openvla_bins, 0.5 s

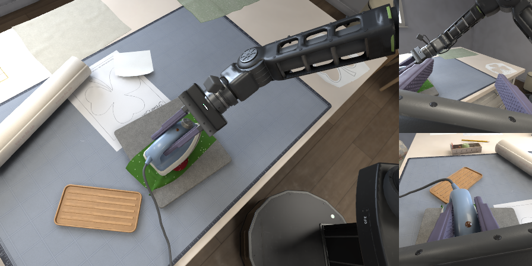R -83 23 551, -77 61 18, -61 -79 5, 33. L 242 224 331, -4 -89 46, 96 9 26, 110. Camera 637, 10 -40 -91

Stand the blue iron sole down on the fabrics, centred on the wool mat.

127 132 135 129 127 129 0 128 128 128 128 128 128 255
